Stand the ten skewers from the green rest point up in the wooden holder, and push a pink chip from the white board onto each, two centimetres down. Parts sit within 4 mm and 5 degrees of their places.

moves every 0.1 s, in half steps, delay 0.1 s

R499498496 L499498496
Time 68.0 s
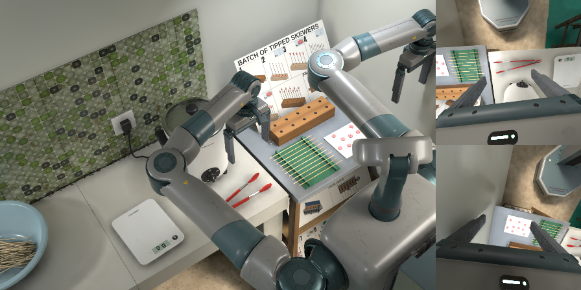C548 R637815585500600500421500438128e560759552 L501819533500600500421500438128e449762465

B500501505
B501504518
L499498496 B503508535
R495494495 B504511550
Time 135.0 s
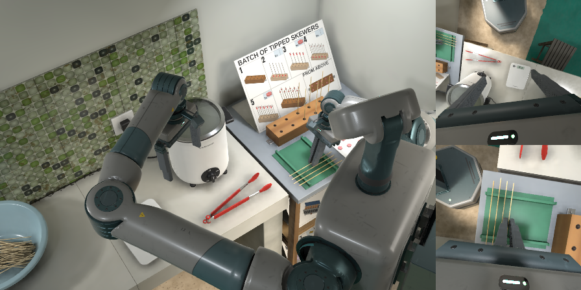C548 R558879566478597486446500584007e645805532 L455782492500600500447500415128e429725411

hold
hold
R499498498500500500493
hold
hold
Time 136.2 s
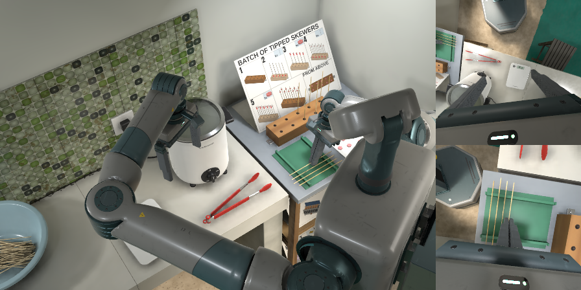C548 R558878566479597486446500584001e645805532 L455782492500600500447500415128e429725411

R490442530525486487500
R483432544536478482500
R477424560549472474500
R472420570558466470500
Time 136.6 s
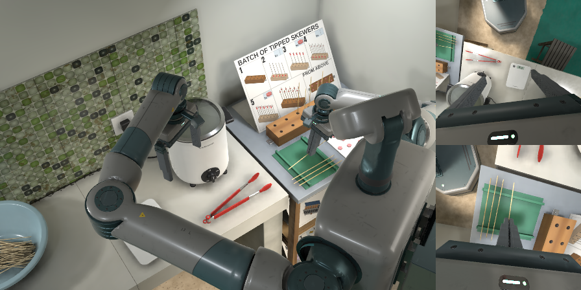C548 R556868572487599501438491578001e644800537 L455782492500600500447500415128e429725411

R469418577564464468500
R470418579566462467500
R472420578566462467500
R472420578566462467500
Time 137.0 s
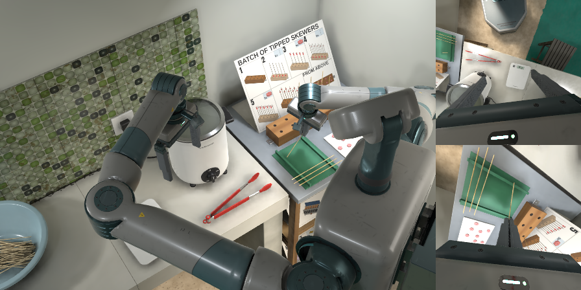C548 R550855586502593537420480556001e635794548 L455782492500600500447500415128e429725411

R469426577566462467500
R469432577566464467500
R469442577566464467500
R471452574566464467500
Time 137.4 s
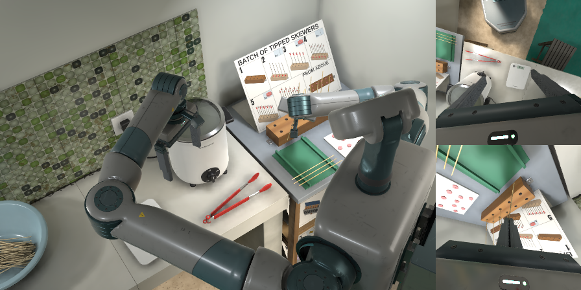C548 R545843600506571570406481528001e627792553 L455782492500600500447500415128e429725411

R472466570564466468500
R476480563559468471500e487508499
R481496551549474476500e489512497
R485506537538480481500
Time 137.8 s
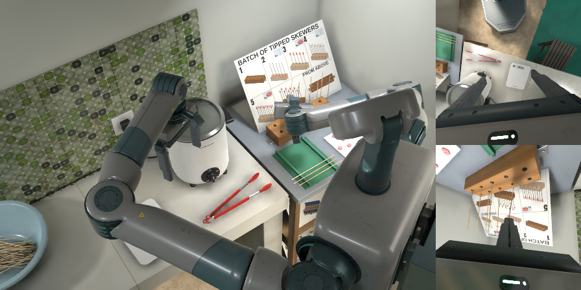C548 R540838613501540592400493504001e623794554 L455782492500600500447500415128e429725411

R489512522524486489500
R494512510
hold
R501502498502500499500
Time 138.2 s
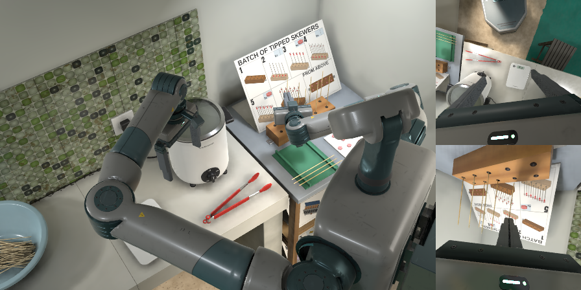C548 R538840617495527596400500495001e623795553 L455782492500600500447500415128e429725411

hold
R501498498
hold
R501498498
R501502498
R501508498
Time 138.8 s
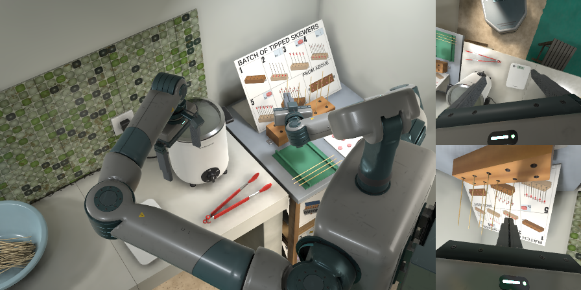C548 R538840617496526596400500495001e622796553 L455782492500600500447500415128e429725411

R501516498
R501520498
R501528498
R499534498
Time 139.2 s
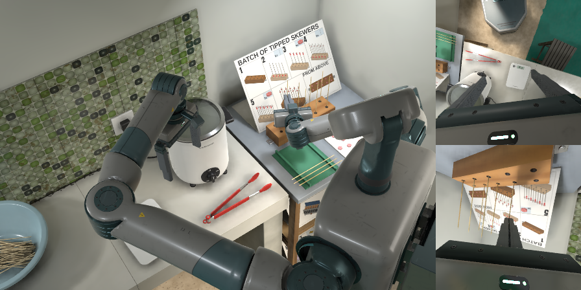C548 R539843617496526596400500495001e622797552 L455782492500600500447500415128e429725411

R501542498
R501540498
R501530496
R501520498
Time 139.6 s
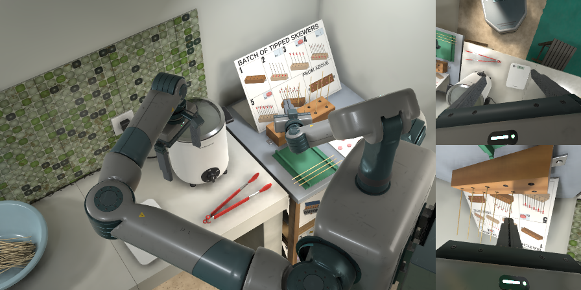C548 R539849617496526596400500495002e621801550 L455782492500600500447500415128e429725411

R501508498
hold
hold
hold
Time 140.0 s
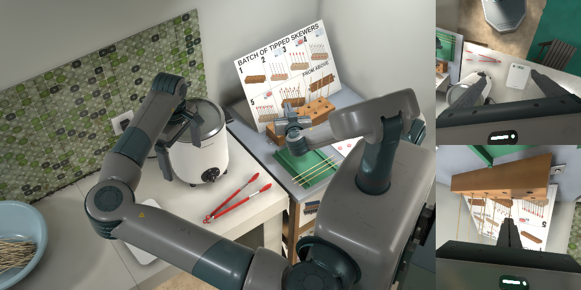C548 R539852617496526596400500495002e620803549 L455782492500600500447500415128e429725411

R501498498500500500510
R501498498500500500507
hold
hold
hold
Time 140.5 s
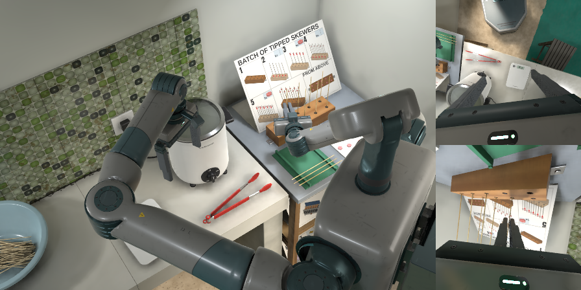C548 R539853617496526596400500495007e621803549 L455782492500600500447500415128e429725411

hold
R499494490e495498504
R501492481
R505492465495504504500
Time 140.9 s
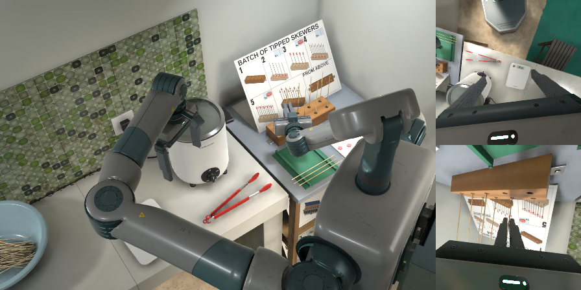C548 R539852617496526596400500495007e620802549 L455782492500600500447500415128e429725411

R510496452486508508500
R516504438473516514500
R521514426460522519500
R526522422449530526500e509500495
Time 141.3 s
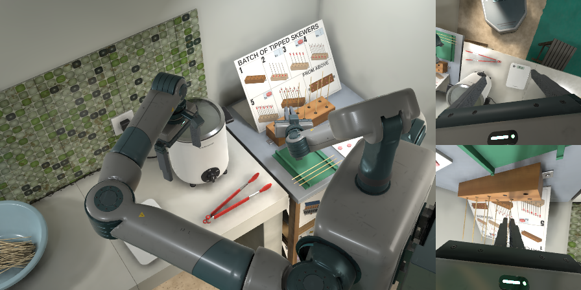C548 R540852610498533594400496500007e622802548 L455782492500600500447500415128e429725411

R532530419440534531500
R534534420435538535500
R535536418431540536500
R535536418431540536500
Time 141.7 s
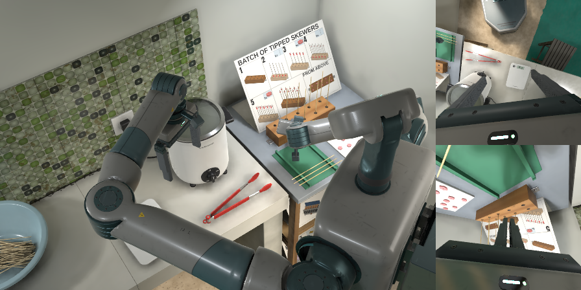C548 R545857596506563578404482522007e625802547 L455782492500600500447500415128e429725411

R535536418431540536500e547482491
R535536418431538536500
R535534418431538536500
R535534418429540536500
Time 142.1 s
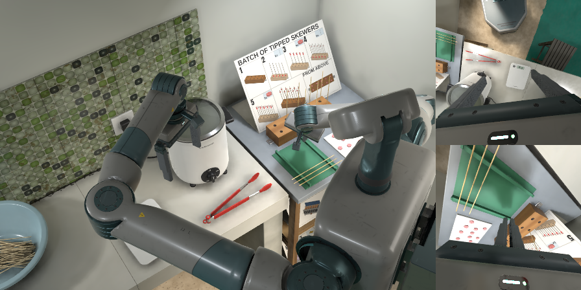C548 R551864582504590544417478552007e633799545 L455782492500600500447500415128e429725411

R534534420431540536500
R532530427436536532500
R528526434445532527500
R520518451458524522500
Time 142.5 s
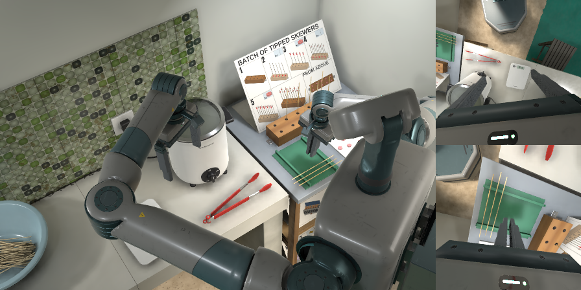C548 R557871569490599505436490576007e645797539 L455782492500600500447500415128e429725411

R513512465473516516500
R509506481486508508500
hold
hold
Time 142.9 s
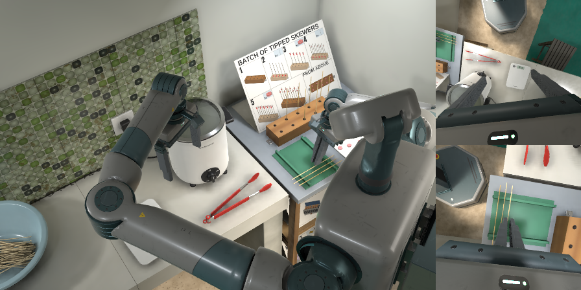C548 R560874562478597487446499584007e650799533 L455782492500600500447500415128e429725411

hold
R499504498500500500500
R499510498
R501518498
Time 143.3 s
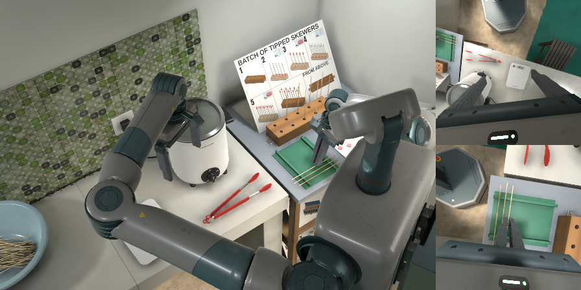C548 R560874562478597486446500584007e650799532 L455782492500600500447500415128e429725411

R501524498
R501524498
R501518498
hold
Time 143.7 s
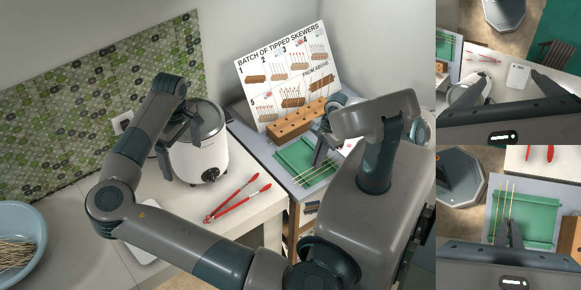C548 R560879562478597486446500584007e649801531 L455782492500600500447500415128e429725411

hold
hold
R499498498500500500493
hold
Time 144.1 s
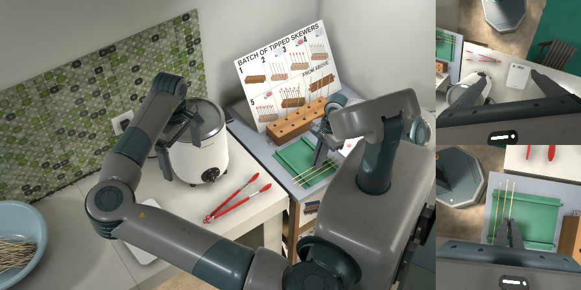C548 R560879562478597486446500584005e649802531 L455782492500600500447500415128e429725411

hold
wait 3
R501492498
R499484498502500499500
R497468505508496498500
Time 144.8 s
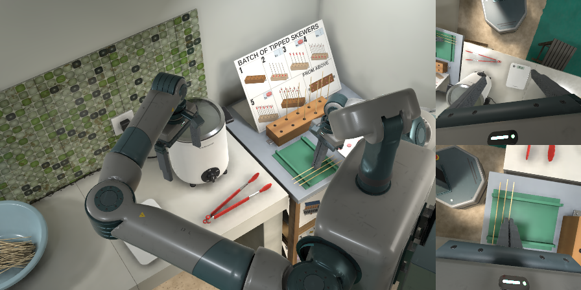C548 R560879562478597486446500584001e649802531 L455782492500600500447500415128e429725411

R495456514515490494500
R491442527528482488500
R486434541539476483500
R480428555552468477500
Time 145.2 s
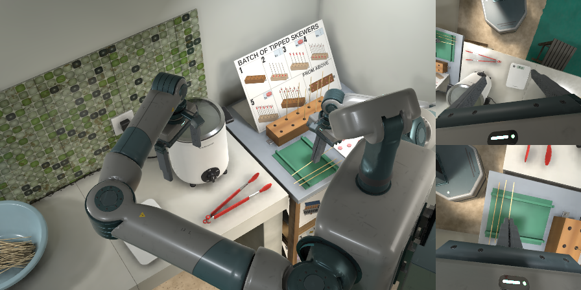C548 R559872565483598495440494580001e649798534 L455782492500600500447500415128e429725411

R478428562559464473500
R477428567564460470500
R477428568566460469500
R477430568567460471500
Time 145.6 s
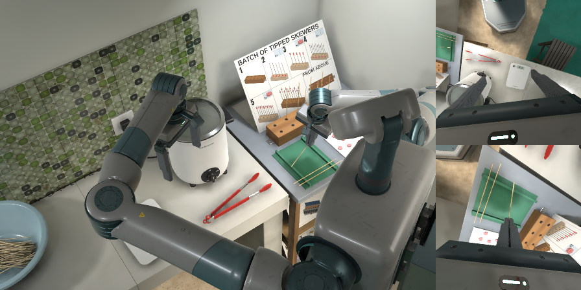C548 R555860576497596528422480560001e643792545 L455782492500600500447500415128e429725411

R477430568567460471500
R477434568567460471500
R475434569568460469500
R475438569568460469500
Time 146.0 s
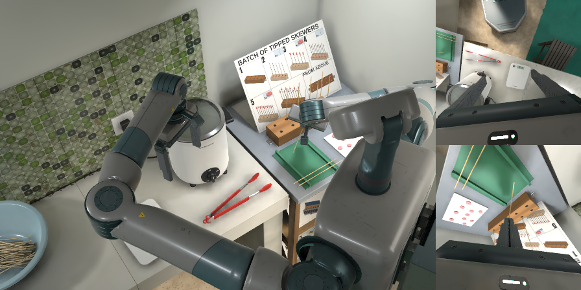C548 R551848589501577563407477530001e636790550 L455782492500600500447500415128e429725411

R475442567569460471500e484496511
R477456567565462472500
R478468562562466475500
R480484549550472480500
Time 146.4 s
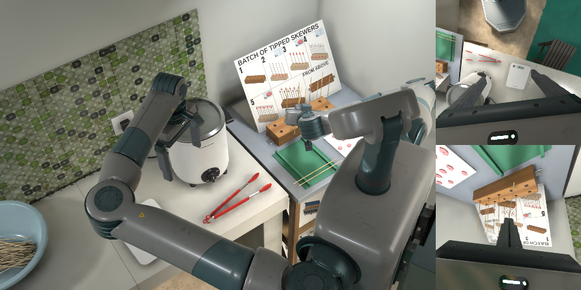C548 R547839601494547588401489500001e633789552 L455782492500600500447500415128e429725411

R483496536539478485500
R489504522525486491500
R495508512513492494500
R499504502506496498500
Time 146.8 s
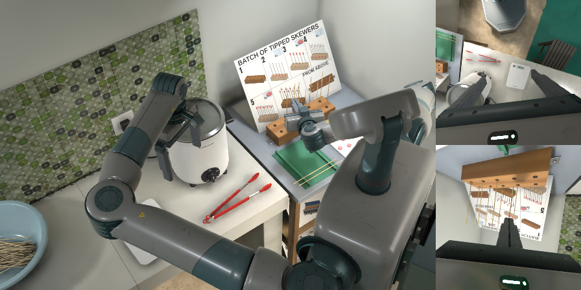C548 R544839608486527595401499486001e633791551 L455782492500600500447500415128e429725411

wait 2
R501498498
hold
R501498498
R501502498
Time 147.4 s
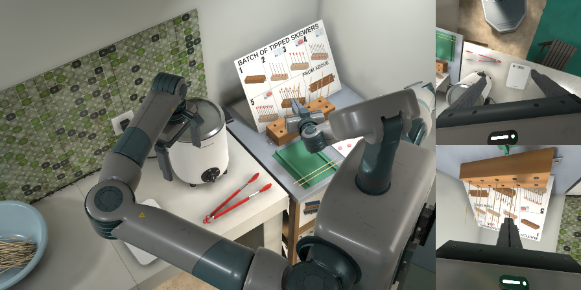C548 R544840608485526595401500485001e633792550 L455782492500600500447500415128e429725411

R501508498
R501516498
R501522498
R501528498
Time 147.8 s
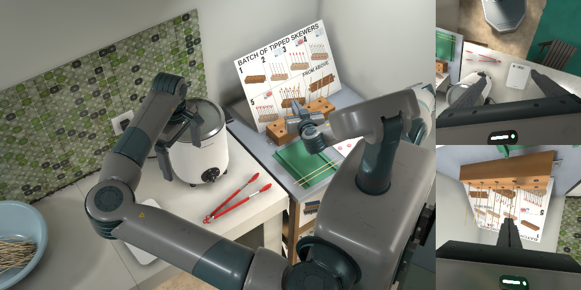C548 R544842608485526595401500485001e633793550 L455782492500600500447500415128e429725411

R501534498
R501538496e487524489
R501540496e487524489
R499530498e488518493
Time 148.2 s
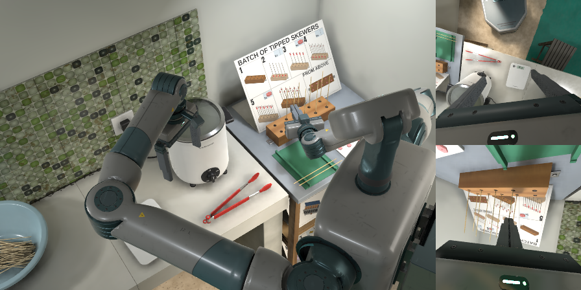C548 R544848608485526595401500485002e632796548 L455782492500600500447500415128e429725411

R501520498
R499508498
hold
hold
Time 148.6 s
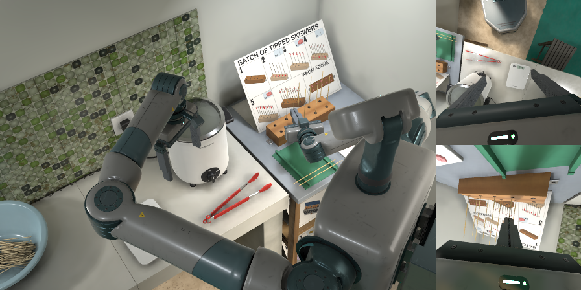C548 R544852608485526595401500485001e631799547 L455782492500600500447500415128e429725411

R501498498500500500510
R501498498500500500507
hold
hold
hold
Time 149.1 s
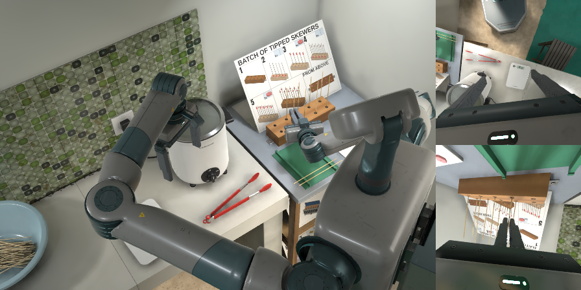C548 R544852608486526595401500485007e631799547 L455782492500600500447500415128e429725411

hold
R501496489
R503494481500502500500
R507494465495504504500
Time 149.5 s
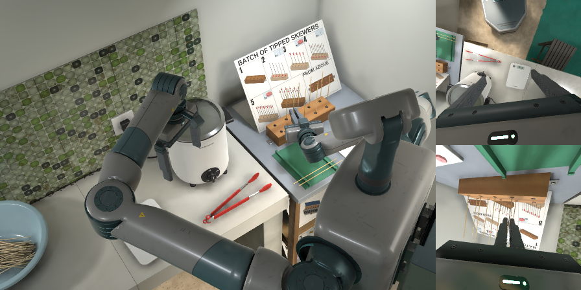C548 R544852608485526595401500485007e631799547 L455782492500600500447500415128e429725411

R512496453486510508500
R517504439473518514500
R520514430459526517500
R524524427446532523500e501506496
